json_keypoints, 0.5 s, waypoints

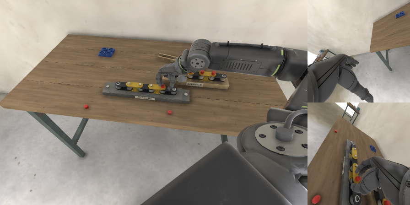R 454 -315 92, 1 5 -100, 94 33 2, 27, tips 12 19 104, 20 59 105, 5 59 105, -8 34 53, -17 32 47. L 476 401 302, 0 0 -100, -100 0 0, 81, tips 13 10 103, 18 -89 104, 3 -90 105, -11 -90 102, -24 -88 86. Base. Head -33 51. Camera 116 -41 522, 52 -34 -78, -54 -84 0
{"right": {"points": [453.8, -321.1, 212.3, 432.1, -323.2, 92.0, 476.8, -307.5, 93.0], "thumb": [12.2, 19.4, 104.0], "index": [20.2, 59.3, 105.0], "middle": [5.2, 59.3, 105.2], "ring": [-8.0, 34.1, 53.3], "little": [-17.4, 32.2, 47.4]}, "left": {"points": [475.8, 400.8, 422.1, 425.2, 400.8, 302.2, 525.8, 400.7, 302.0], "thumb": [12.6, 10.4, 103.3], "index": [17.7, -89.0, 104.3], "middle": [3.4, -89.5, 105.2], "ring": [-10.5, -90.1, 102.1], "little": [-23.7, -87.9, 85.7]}, "base": [0.0, 0.0, 0.000], "head": [-0.574, 0.895]}

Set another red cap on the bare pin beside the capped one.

{"right": {"points": [388.7, -294.5, 183.7, 374.9, -313.4, 63.6, 402.6, -274.4, 63.8], "thumb": [12.3, 19.1, 104.1], "middle": [5.2, 59.1, 105.2], "ring": [-8.0, 34.1, 55.3], "little": [-17.7, 32.2, 49.4]}, "left": {"points": [475.4, 400.6, 422.3, 424.9, 400.6, 302.4, 525.5, 400.5, 302.2]}, "base": [-0.1, 0.1, 0.000]}
